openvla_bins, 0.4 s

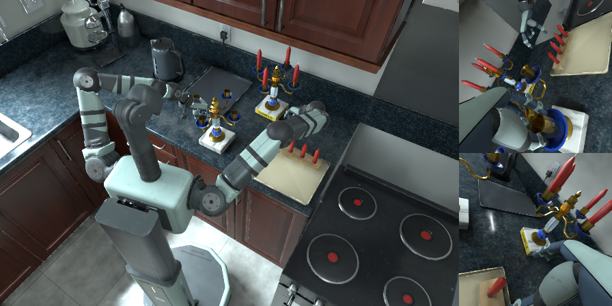R 261 -128 1403, -24 63 74, -12 -78 62, 74, tips 12 -4 104, 20 83 105, 5 83 105, -8 34 55. L -116 -143 1349, 2 62 79, -90 36 -26, 7, tips 0 -25 104, 24 -52 105, 5 -37 59, -8 -36 52. Base. Camera 1212, -1 -62 -78

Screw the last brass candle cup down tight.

128 128 128 128 128 128 235 128 128 128 128 128 128 128 128 128 128 128 128 128 128 128 128 128 128 32 122 140 130 133 118 131 128 128 128 128 128 128 128 128 128
